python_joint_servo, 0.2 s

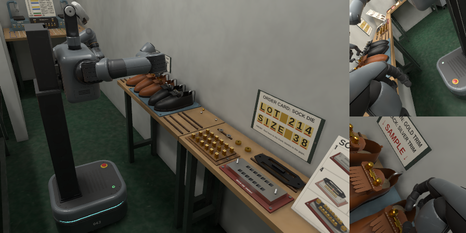R joints 91 45 -84 114 55 -67 67, 563 61 891, 9 -11 -99, 88 48 3, 9, tips 16 29 108, 25 63 109, 6 44 66, -13 42 58. L joints -43 55 62 129 120 -104 -67, 250 442 875, 2 0 -100, -21 98 -1, 45, tips 17 -4 124, 27 -88 125, 6 -44 75, -13 -40 66. Torso joints 508. Base. Camera -140 -1425 1485, 42 77 -48, 88 -47 3
right.servo_j([1.585, 0.786, -1.467, 1.984, 0.956, -1.168, 1.171])
right.gripper.move(0.009)
right.move_thumb(0.016, 0.029, 0.108)
right.move_index(0.025, 0.063, 0.109)
right.move_middle(0.006, 0.044, 0.066)
right.move_ring(-0.013, 0.042, 0.058)
left.servo_j([-0.755, 0.952, 1.074, 2.254, 2.093, -1.818, -1.164])
left.gripper.move(0.045)
left.move_thumb(0.017, -0.004, 0.124)
left.move_index(0.027, -0.088, 0.125)
left.move_middle(0.006, -0.044, 0.075)
left.move_ring(-0.013, -0.040, 0.066)
torso.move(0.508)
base.move(0.000, 0.000, 0.000)

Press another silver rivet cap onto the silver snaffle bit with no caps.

right.servo_j([1.554, 0.938, -1.464, 2.038, 0.989, -1.056, 1.023])
right.gripper.move(0.012)
right.move_thumb(0.017, 0.027, 0.108)
right.move_index(0.026, 0.066, 0.109)
right.move_middle(0.006, 0.044, 0.072)
right.move_ring(-0.013, 0.041, 0.063)
left.move_middle(0.006, -0.044, 0.074)
left.move_ring(-0.013, -0.040, 0.067)
